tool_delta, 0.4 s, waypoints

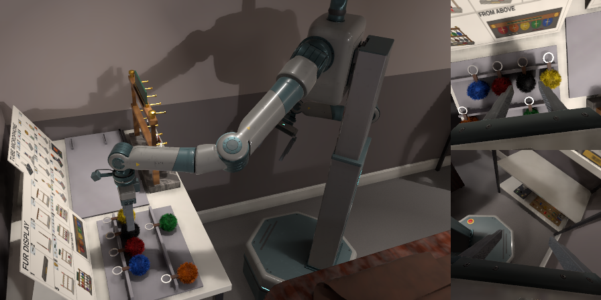R 273 1087 1673, -46 80 -38, -77 -14 63, 128. L -285 958 1016, 0 100 0, -35 0 94, 68. Base. Camera 1828, 3 54 84, 100 -5 0

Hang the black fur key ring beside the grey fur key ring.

R500500500500500500500 L500501557500499499500 B500500500
